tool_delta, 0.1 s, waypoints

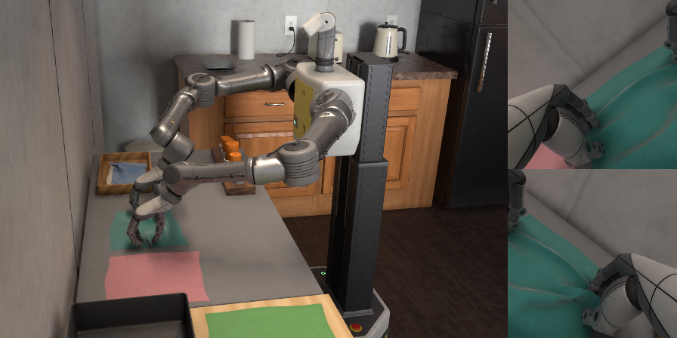R -321 838 1684, -1 100 -1, -98 -1 -21, 16, tips 17 38 133, 25 70 135, 7 71 134, -11 77 131. L -286 837 1492, -2 100 -1, 98 2 21, 25, tips 16 -34 134, 25 -72 136, 7 -78 136, -11 -76 132. Base. Camera 853, 1 38 93, 100 -3 0

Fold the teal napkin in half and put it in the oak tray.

R500499501500499500509t499494502i500502501m500501501r500500500 L499502504501501499497t500500500i500500500m500506499r500500500 B500500500
